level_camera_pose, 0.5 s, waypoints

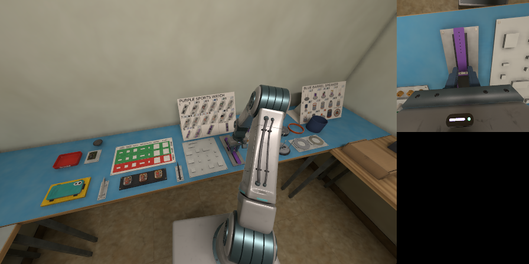R 235 737 584, -1 100 0, -97 -1 -24, 23. Base. Camera 771, 0 70 72, 100 0 0
R559684396499600500403499476023 B500500500

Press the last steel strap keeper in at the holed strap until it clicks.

R559687396499600500403499476017
